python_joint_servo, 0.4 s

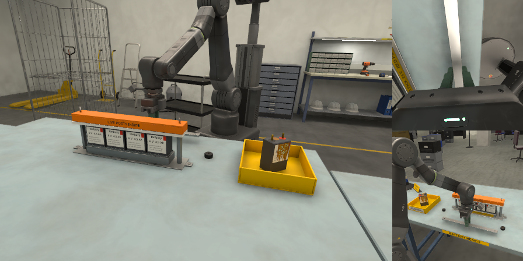R joints -1 28 96 0 56 -113, 492 -62 39, 0 0 -100, -92 -40 0, 21. Torso joints 375. Base. Camera 1039 566 321, -75 -58 -33, -62 78 3
arm.servo_j([-0.009, 0.497, 1.672, -0.001, 0.976, -1.972])
arm.gripper.move(0.021)
torso.move(0.375)
base.move(0.000, 0.000, 0.000)

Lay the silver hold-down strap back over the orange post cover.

arm.servo_j([-0.033, 0.425, 1.474, -0.001, 1.245, -1.949])
arm.gripper.move(0.000)
